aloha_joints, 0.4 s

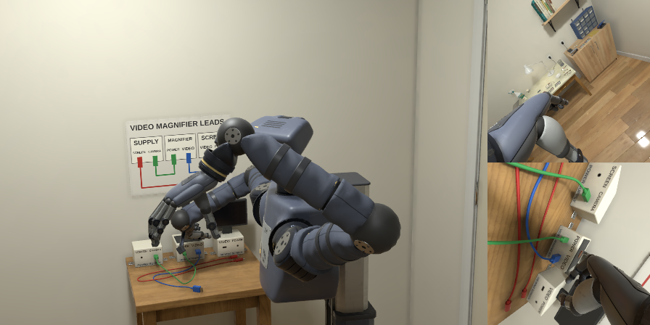R joints 76 94 -101 104 35 -100 36, 254 -682 106, -79 -46 -41, 60 -74 -32, 10, tips 15 29 124, 15 65 125, 7 43 74, -10 40 66, -21 39 59. L joints 35 120 9 108 121 -86 20, 337 402 489, 0 0 -100, -100 0 0, 96, tips 15 12 123, 21 -106 124, 4 -106 125, -13 -107 122, -28 -104 102. Torso joints 663. Base. Camera 348 1544 880, -11 -97 -21, -99 12 -3
[0.608, 2.100, 0.157, 1.891, 2.106, -1.505, 0.355, 1.00, 0.015, 0.012, 0.123, 0.021, -0.106, 0.124, 0.004, -0.106, 0.125, -0.013, -0.107, 0.122, -0.028, -0.104, 0.102, 1.321, 1.649, -1.758, 1.821, 0.614, -1.742, 0.625, 0.11, 0.015, 0.029, 0.124, 0.015, 0.065, 0.125, 0.007, 0.043, 0.074, -0.010, 0.040, 0.066, -0.021, 0.039, 0.059, 0.663, 0.000, 0.000, 0.000]

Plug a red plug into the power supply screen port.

[0.611, 2.101, 0.152, 1.893, 2.106, -1.502, 0.355, 1.00, 0.015, 0.012, 0.123, 0.021, -0.106, 0.124, 0.004, -0.106, 0.125, -0.013, -0.107, 0.122, -0.028, -0.104, 0.102, 1.363, 1.765, -1.934, 1.894, 0.507, -1.695, 0.988, 0.11, 0.015, 0.029, 0.124, 0.015, 0.065, 0.125, 0.006, 0.044, 0.074, -0.010, 0.040, 0.066, -0.021, 0.039, 0.060, 0.663, 0.000, 0.000, 0.000]
